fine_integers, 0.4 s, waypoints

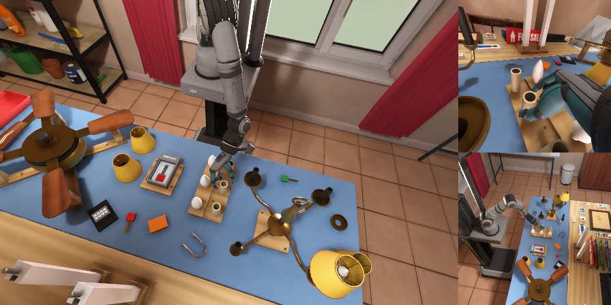R 509 195 833, 43 38 -82, 67 -75 0, 30, tips 13 10 105, 13 67 106, 5 36 62. Base. Camera 818 262 1511, -54 -10 -83, -28 96 6
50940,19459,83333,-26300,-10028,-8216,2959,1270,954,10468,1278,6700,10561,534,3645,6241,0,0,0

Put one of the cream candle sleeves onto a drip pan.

51034,19452,82779,-26287,-10036,-8229,2982,1265,974,10478,1278,6900,10561,535,3643,6286,13,-12,0
